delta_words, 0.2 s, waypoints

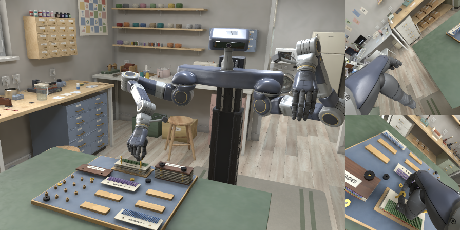R -123 573 1202, 5 100 -1, -32 1 -95, 5, tips 18 33 106, 18 60 107, 6 45 63, -10 42 56, -22 42 51. L 430 270 977, 0 100 0, 36 0 93, 96, tips 15 12 123, 21 -106 124, 4 -106 125, -13 -107 122, -28 -104 102. Base. Camera 1482, 1 29 96, 100 -3 0

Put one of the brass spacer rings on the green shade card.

R left 2 down 4 near 1 close 5t501511494i502489494m500500500r500499501l501500500 L right 0
